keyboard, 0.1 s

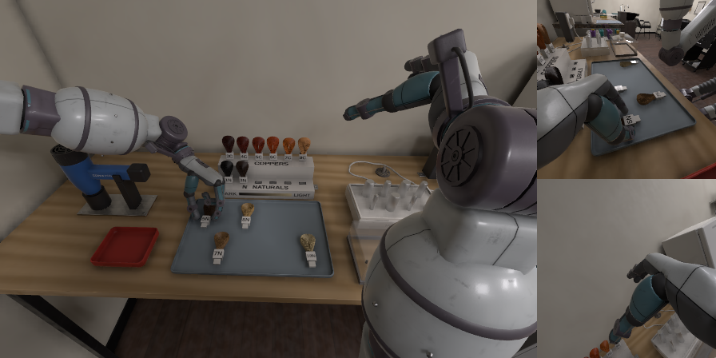R 195 138 401, -36 39 84, 80 -33 50, 119, tips 21 -14 152, 30 130 154, 6 130 155. L -181 514 472, -4 84 -54, -100 -2 4, 19, tips 21 -31 153, 22 -85 155, 9 -54 93. Camera 540, 0 63 78, 100 0 0

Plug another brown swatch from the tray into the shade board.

L> f1
